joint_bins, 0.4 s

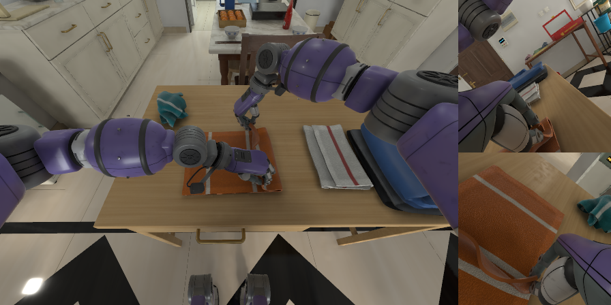R joints 112 22 -87 64 96 -74 -52, 590 -79 808, -1 -33 -94, -2 94 -33, 0, tips 13 48 121, 21 55 126, 2 47 122, -13 48 122. L joints 99 37 -94 117 78 -25 -15, 375 -87 807, 0 -37 -93, -3 93 -37, 0, tips 16 -45 122, 20 -57 125, 4 -57 126, -13 -51 121. Torso joints 346. Base. Head 0 54. Camera 182 0 1215, 58 0 -81, 0 -100 0

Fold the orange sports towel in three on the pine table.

128 127 128 128 128 128 128 0 128 128 128 128 128 128 128 128 128 128 128 128 128 128 128 128 129 128 127 0 128 128 128 128 128 128 128 128 128 128 128 128 128 128 128 128 128 128
